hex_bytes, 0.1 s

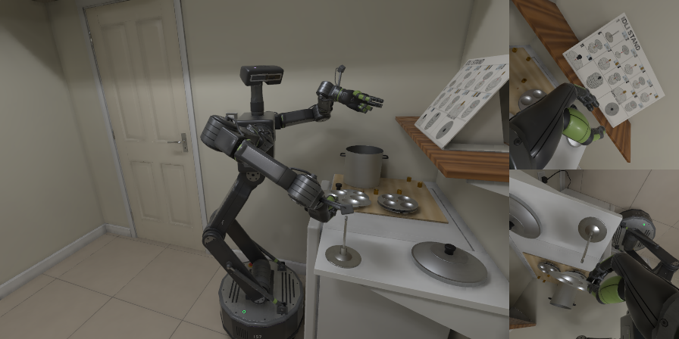R 233 366 712, 64 1 77, -11 99 9, 0, tips 16 44 123, 24 55 125, 7 57 123, -10 43 56, -22 41 51. L 464 104 1027, 27 11 -96, -90 -32 -30, 38, tips 15 -20 124, 24 -74 125, 6 -74 126, -10 -40 67, -21 -39 60. Base. Camera 1450, -1 34 94, 100 4 0

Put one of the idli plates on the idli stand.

8238057DE80581580CFFF800800800800800800800800800800800800800800800800800800800800800990800800800800800800800800800800800800800800800800800800
